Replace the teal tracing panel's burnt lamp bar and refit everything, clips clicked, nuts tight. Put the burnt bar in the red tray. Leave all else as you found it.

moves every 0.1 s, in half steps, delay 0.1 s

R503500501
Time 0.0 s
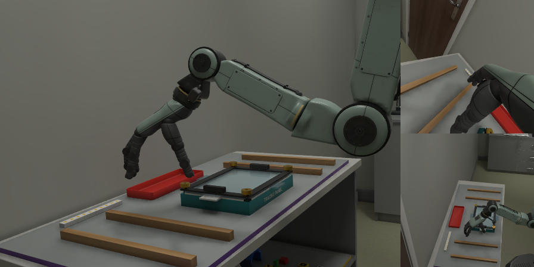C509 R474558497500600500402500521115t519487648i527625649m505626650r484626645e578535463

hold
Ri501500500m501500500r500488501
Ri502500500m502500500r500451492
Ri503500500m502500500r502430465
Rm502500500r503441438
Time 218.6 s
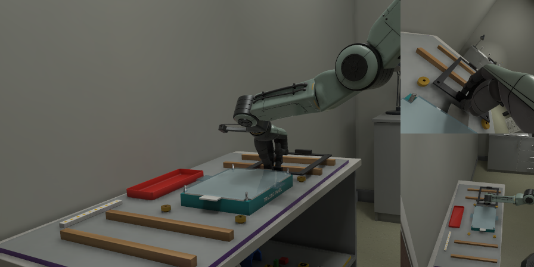C509 R552581592515597520552475582009t520542648i531570650m508570650r486552567e589507494

Rt502520493i498489496
Rt502519494
hold
Rt501515496i499492497m500491496
Rt500505499i500497499m500497499
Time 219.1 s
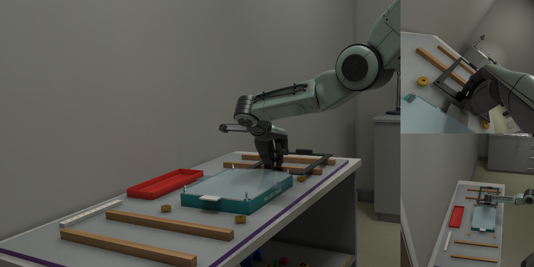C509 R552581592515597520552475582009t520542648i530570650m507570650r486552567e589507494

Rt500499500i500501500m500501500
hold
Rt500499500i499501500
Rt500499500m500500499
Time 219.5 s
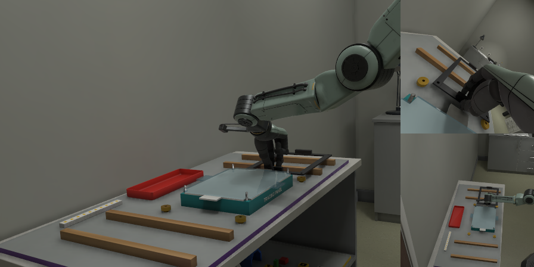C509 R552581592515597520552475581013t519540648i531572650m508572650r486552567e589507494

Rt500497500i500503500m500503500
Rt500492500i500507500m500508500r500499503
Rt500490500m500508500r500499506
Rt500493500i500505500r500499506
Rt500494500r500499506
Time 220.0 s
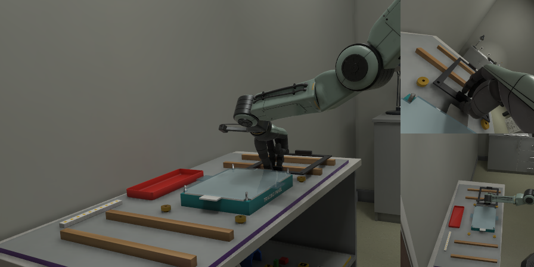C509 R552581592516597520552475581024t519535648i530578650m508579650r487551570e589507494

Rm501500500r500499505
Rt500495501r500498505
Rt500494501
R500498494r500499502
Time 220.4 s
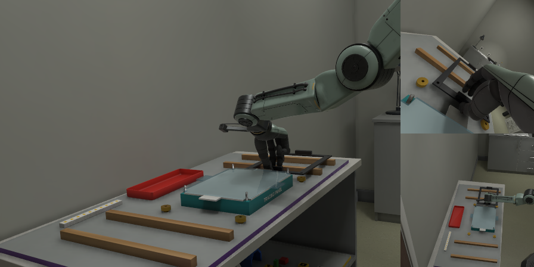C509 R552581592515597520552475581027t519534648i530580650m508580650r487549578e589507494

R500480494t500494501
R500460492499502503500t500494501
R500454481498510515500t500499501
R501460470500518527500t500503500
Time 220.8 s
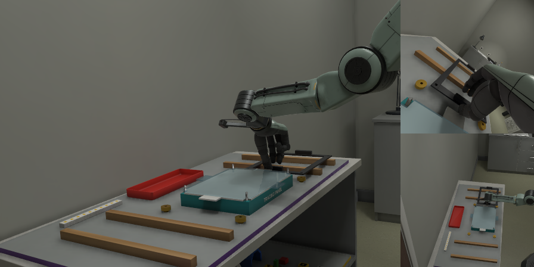C509 R552576592515597519553476581033t519528649i530580650m509580650r487548580e591509492

R503468463500522534500t500504500
R501468458498526540500
R501468449496530547500t500502500
R501472443495534552500
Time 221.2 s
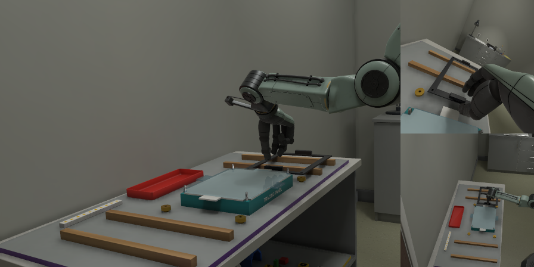C509 R551568584493598519569492571030t520531649i530580650m509580650r487548580e598517486

R503476436493538552500
R504484432492540553500
R503494430488540554500
R504504425485540553500
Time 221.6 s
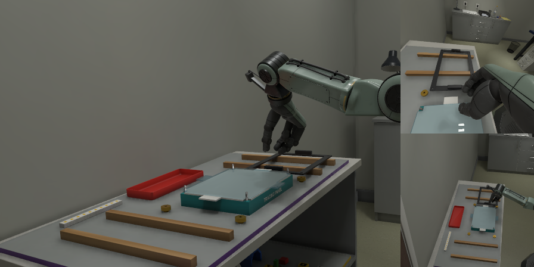C509 R551562571460589522583525549029t520532649i530580650m509580650r487548580e608524478

R507510422483540552500
R509516415480540550500
R508524413478540551500
R509532409474538550500
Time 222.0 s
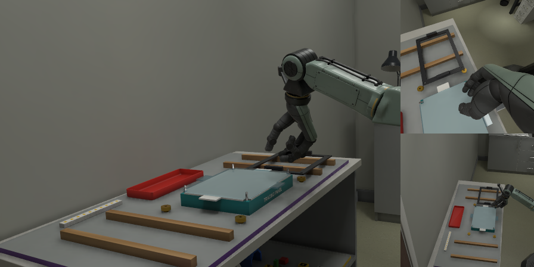C509 R551563555436571529577561519029t520532649i530580650m509580650r487548580e620531466

R512538406471538549500
R512546417473534542500
R508558432479526534500
R506560458488514521500
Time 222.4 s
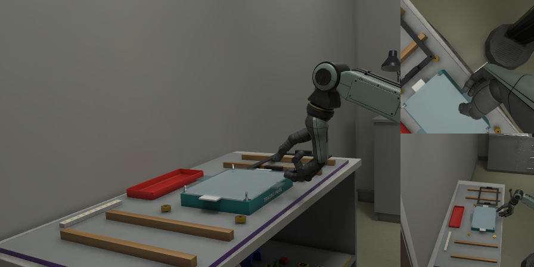C509 R553569536424552538551585486029t520532649i530580650m509580650r487548580e634535451

R503556482
R501538496499500503500
hold
R501504497
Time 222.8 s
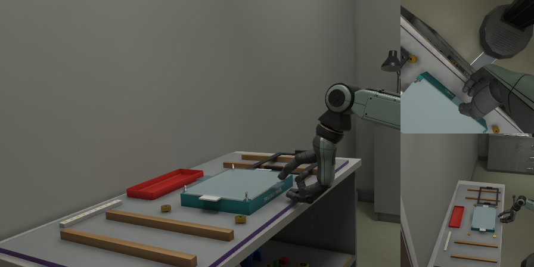C509 R553580531421547540542588479029t520532649i530580650m509580650r487548580e640535445

hold
hold
hold
R497502499
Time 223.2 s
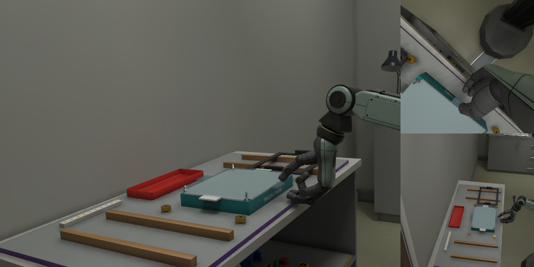C509 R554580531421547540542588479029t520532649i530580650m509580650r487548580e640535445

R496504499
hold
hold
R497500499t500501500i500499500m500499500
R494500502t500505500i500495500m500496500
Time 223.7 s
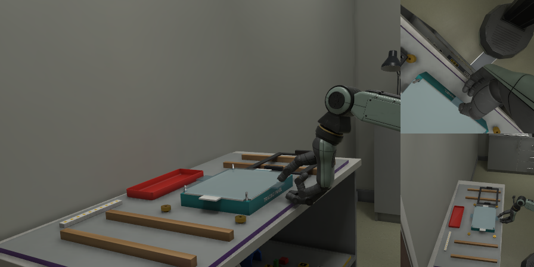C509 R553581531421547540542588479029t520532649i530580650m509580650r487548580e640535445

R490502503t500506500m500495500
R489502504t500506498i500497499m500497499
R485500507t502521493i499490497m499490496r500500497
R484500509t500503499i500498499m500498499r500501500
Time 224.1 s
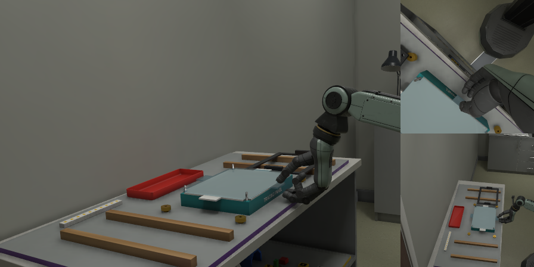C509 R551581532421547540542588479019t520538649i530575650m509576650r487548580e638535447

R484500509t501513496i499493498m499493498r500500498
R483502507t500504499i500498500m500498500r500501497
R487502506t500501500i500499500m500500501
Rt499487504i501506502m501505502r500500503
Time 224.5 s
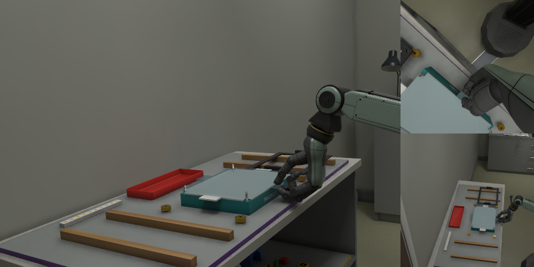C509 R548580535421547540542588479001t520549645i530569648m508570648r487549577e635535450

Rt499484505i501506502m500506503r500499504
Rm500504501
Rt500501500i500499500m500499500
Rt500509499i500494499m500494499
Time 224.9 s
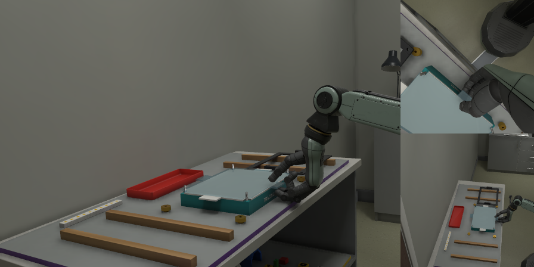C509 R547580535421547540542588479021t519535650i531575650m508575650r487548579e635535450

Rt500510499i500494500
Ri500495500m500495500
Rt500505500i500495500m500495500
Rt501500500i500494500m500495500
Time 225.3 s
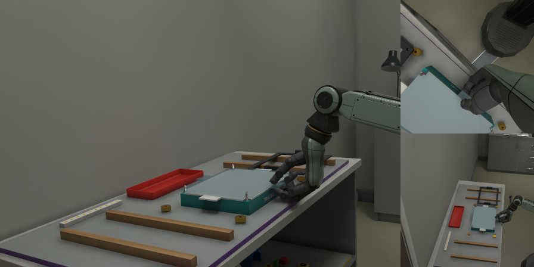C509 R547580535421547540542588479007t519544649i531570650m508569650r487548579e635535450

Ri500495500m500495500
Rt501511497i499496498m500496498
Rt504532487i497487494m499488493r500500497
Rt507548474i495479489m498480487r500500496
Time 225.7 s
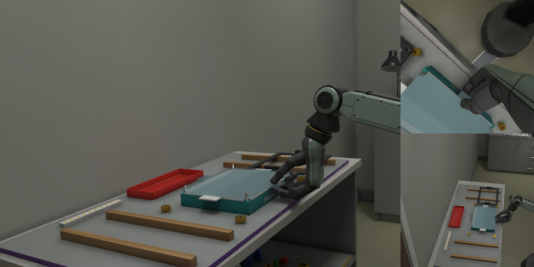C509 R547580535421547540542588479003t519544649i531566650m508566650r487548579e635535450

Rt508549470i494475487m497477485
Rt508548471i494474487m497475485r500500497
Rm498475485r500500497
Rr500500497
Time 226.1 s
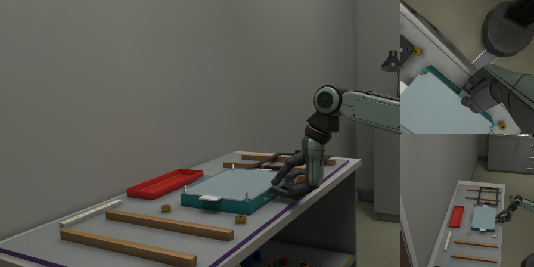C509 R547580535421546540541589479000t520549648i531566650m509566650r487548575e635535450

Rr500501497
Rr500495503
Rr500495504
hold
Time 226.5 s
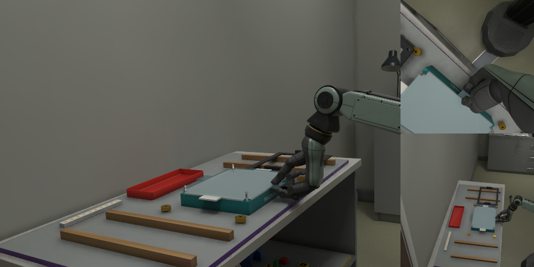C509 R547580535421546540541589479000t519549648i531566650m508566650r487548573e635535450

Rr501496505
hold
Rr500497504
hold
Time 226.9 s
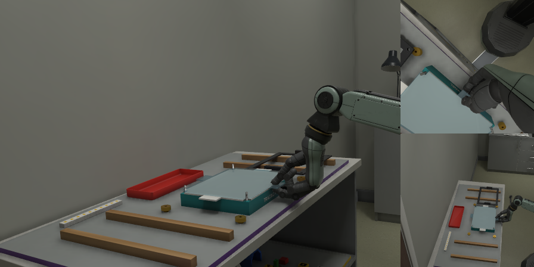C509 R547580535421546540541589479000t519549648i531566650m508566650r487541579e635535450

hold
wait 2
R499490496
R499478496
R497470499501500502500
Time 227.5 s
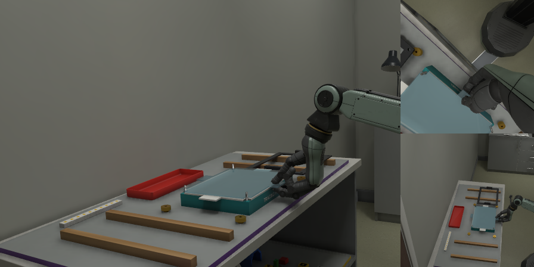C509 R547579535421547540542588479000t519549648i531566650m508566650r487540581e635535450

R497470499502500506500
R499478498505500509500
R501490497509500514500
R501494497510500518500
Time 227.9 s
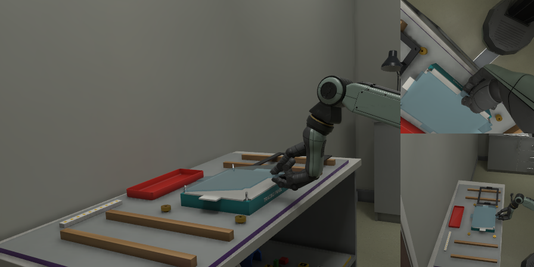C509 R547573535419541541537591481000t519549648i530565650m508565649r487540581e636535449

R501494497510500518500
R501496497510500518500
R499496498510500518500
R499494498510500518500
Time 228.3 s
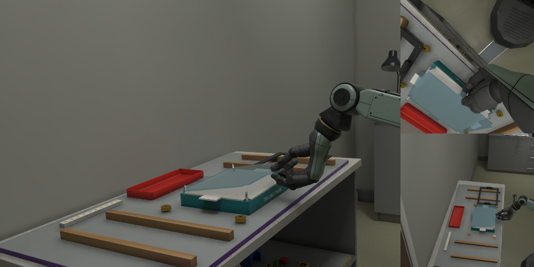C509 R547571535414527543524596488000t519548648i530564649m508564649r487540581e641535444

R499494498510500518500
R499494498510500518500
R499494498508500518500
R497496499508500518500
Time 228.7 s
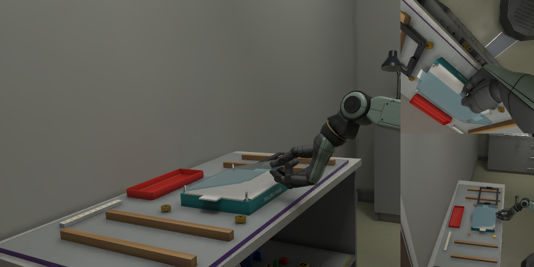C509 R547569536412513545512599494000t519547648i530564649m508563648r487540581e645535439

R499492498510500518500
R506476492508500512500
R513460488504500507500
R513456488
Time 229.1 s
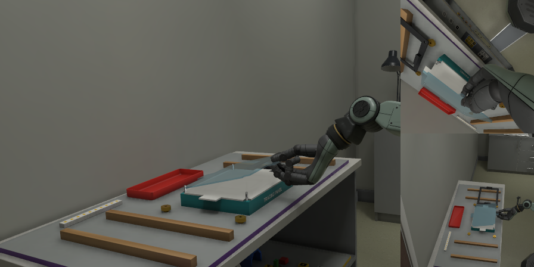C509 R547565535411502545502600499000t519547648i530563649m508563648r487540581e647534435

R513464488501500504500
R506480494
hold
R497500499
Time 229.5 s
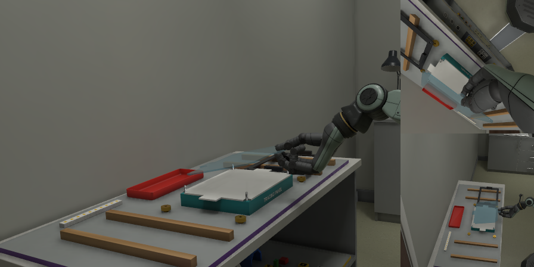C509 R550559534411501545501600499000t519546648i530563649m508563648r487540581e649534433

hold
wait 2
R501500496503500503500
R501498496
hold
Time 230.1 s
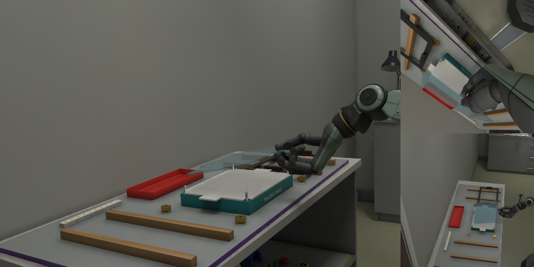C509 R550559534411500545500600500000t519547648i530563649m508563648r487540581e649534433

hold
hold
R512502517
R525502540
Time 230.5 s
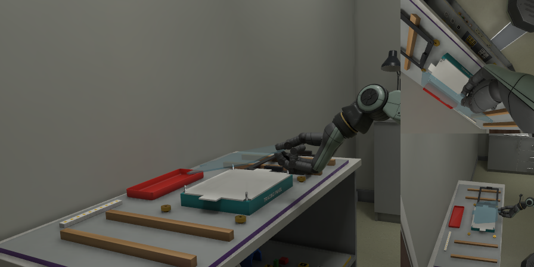C509 R550558534411500545500600500000t519547648i530563649m508563648r487540581e649534432

R540500561
R549500575
R553502582
R553502582
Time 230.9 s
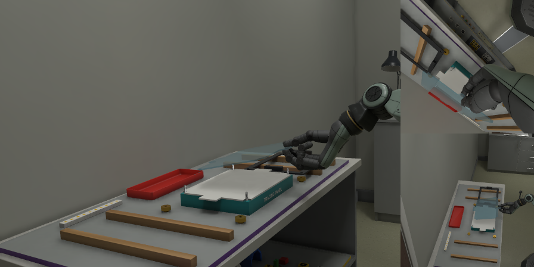C509 R558559546411500545500600500000t519546648i530563649m508563648r487540581e644535437

R553500582
R553500582
R553500582
R552502580500504500500
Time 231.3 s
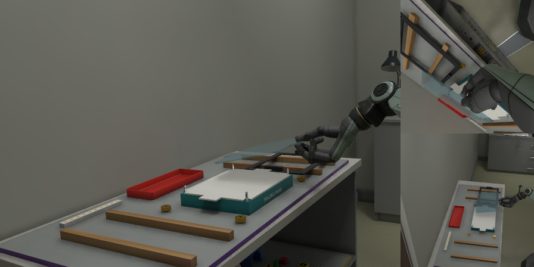C509 R570559565411499545499600500000t519546648i530563649m508563648r487540581e639535450

R552502580
R553500582
R555500581
R554502579
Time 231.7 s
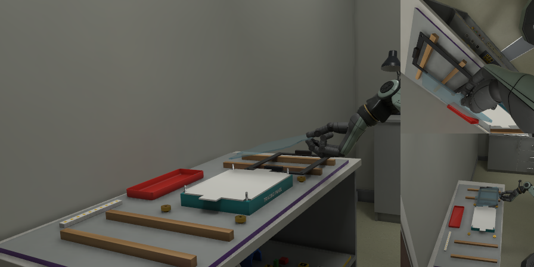C509 R582560583411500546500600500000t520547648i530563649m508563648r487540581e638533466

R552506578
R548512571
R533530544
R516546518
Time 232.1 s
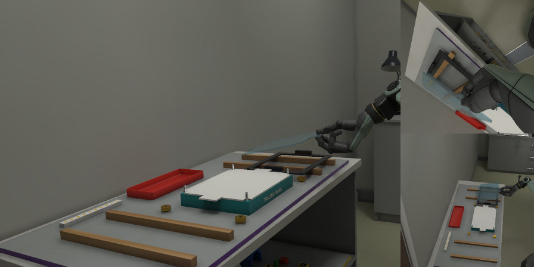C509 R594561601411500546499600500000t520547648i530563649m508563648r487540581e640528483

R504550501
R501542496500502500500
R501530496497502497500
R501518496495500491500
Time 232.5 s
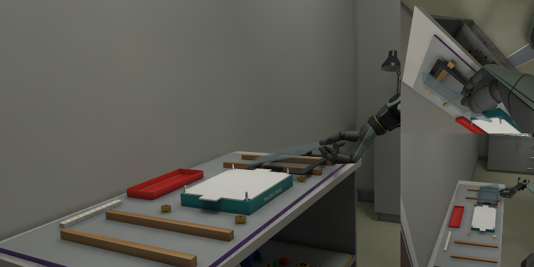C509 R596571604411500546500600500000t520547648i530563649m508563648r487540581e641526487

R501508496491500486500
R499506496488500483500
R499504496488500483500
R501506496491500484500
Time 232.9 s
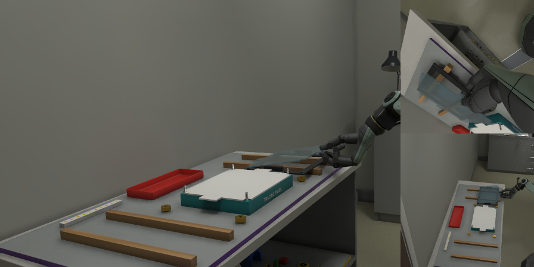C509 R596575604412512546509599493000t520547648i530563649m508563648r487540581e640525488

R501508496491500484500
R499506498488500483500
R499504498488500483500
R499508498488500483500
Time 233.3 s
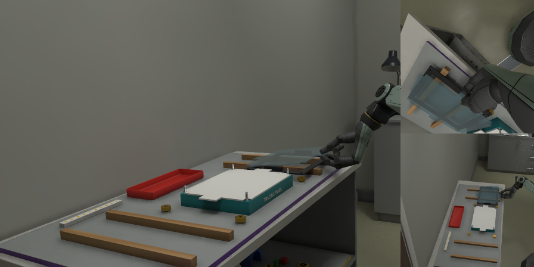C509 R597577603414526544522597486000t520548648i530564649m508564649r487540581e639524491

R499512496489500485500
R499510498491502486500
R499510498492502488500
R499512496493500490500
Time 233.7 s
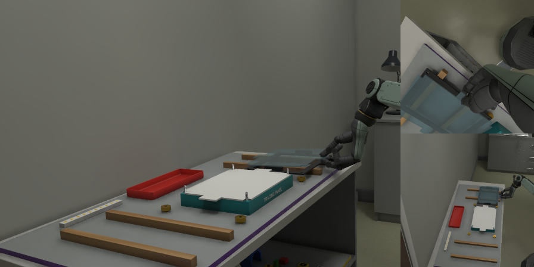C509 R597579603418539542532592479000t520549648i530565650m508565650r487540581e637523494

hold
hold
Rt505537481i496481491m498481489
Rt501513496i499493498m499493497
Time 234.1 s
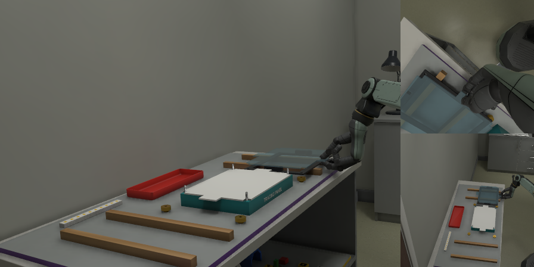C509 R597580603420543541536590476000t520549648i530565650m508566650r487540581e636522496

Rt500499500i500501500m499500500
Rm497500500
Rt500500499m499500499
Rt500500499i500500499m499500499
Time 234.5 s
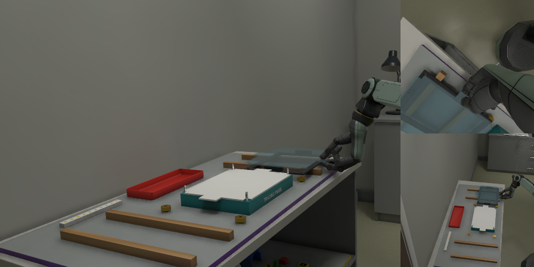C509 R597581603420543541536590476002t520547648i531567650m509568651r487540581e636522496

R499500498t500498499i500502499m499502499
Rt500493500i500507499m499506499r500503500
Rt500492501i500508500m500506499r500505500
Rt500492502i500504501m500504500r500506499
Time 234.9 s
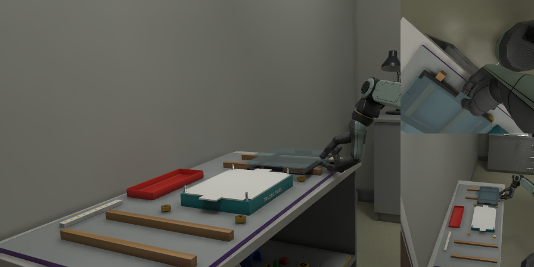C509 R597581603420543541536590476007t520543647i531569649m508570650r487540581e636522496

Rt500497501m501501500r500505499
Rt500501500
R501500496t500502500m500499500r500502500
R512500490
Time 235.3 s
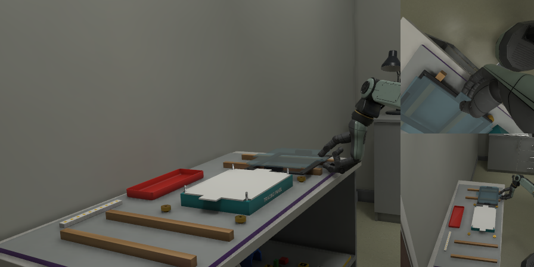C509 R597581603420544541536590476017t520538649i531574650m508574650r487547580e636522496

R524498482
R531492478
R530482476
R522460483
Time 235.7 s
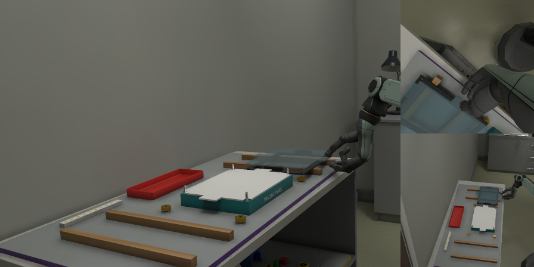C509 R602579600420544541536590476016t520538649i531574650m508573650r487548580e637523493

R512444490
R503446495
R501462497
R499480498
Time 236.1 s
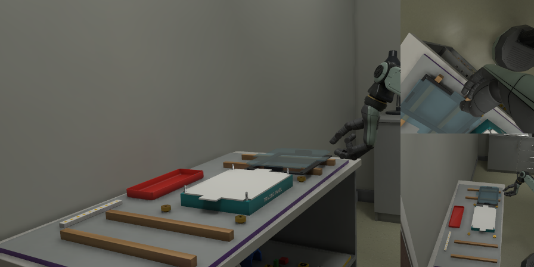C509 R605569598420544541537590476016t520538649i531574650m508573650r487548580e639525490

R499494498
hold
hold
R499496498
R499482498e500474515
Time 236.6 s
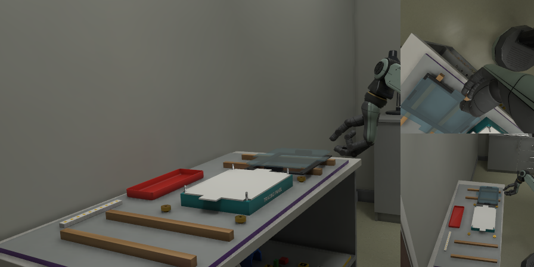C509 R605567598420544541536590476016t520538649i531574650m508573650r487548580e639524491

R499466498e500456515
R501454497e500448515
R501454496e500450515
R499458496e500452513
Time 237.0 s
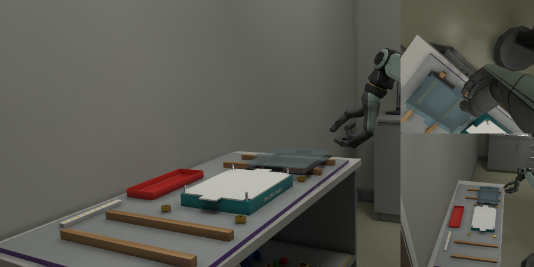C509 R605558598420544541536590476016t520538649i531574650m508573650r487548580e639518491

R499472498e500458513
hold
hold
hold
